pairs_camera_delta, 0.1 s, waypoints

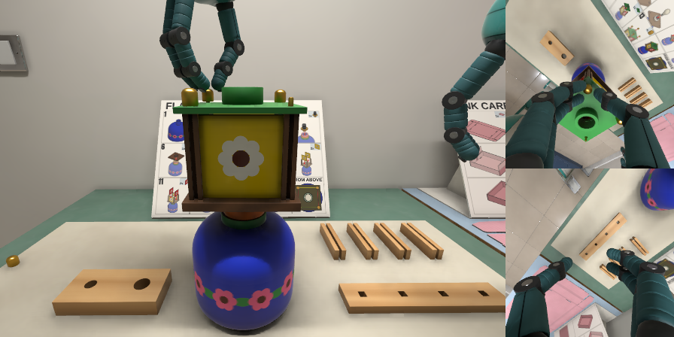R 247 -19 227, 0 96 29, -72 -20 66, 50, tips 0 -34 146, 12 33 147, -12 33 147. L -57 -116 311, 0 96 29, 71 -21 67, 12, tips 0 14 146, 12 -13 147, -12 -16 148. Base. Head 0 17. Camera 283, 0 -96 -30

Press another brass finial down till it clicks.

R: position x=-1 y=+1 z=+0 grip=-1 thumb thumb_x=+0 thumb_y=+0 thumb_z=+0 index index_x=+0 index_y=+0 index_z=+0 middle middle_x=+0 middle_y=+0 middle_z=+0 | L: position x=+0 y=-3 z=-1 rotation rx=-0.1 ry=+0.4 rz=+0.4 grip=+1 thumb thumb_x=+0 thumb_y=+1 thumb_z=+0 index index_x=+0 index_y=+0 index_z=+0 middle middle_x=+0 middle_y=+1 middle_z=-1 | base forward=+0 left=+0 turn_left=+0.0 | head pan=-0.3 tilt=+0.0
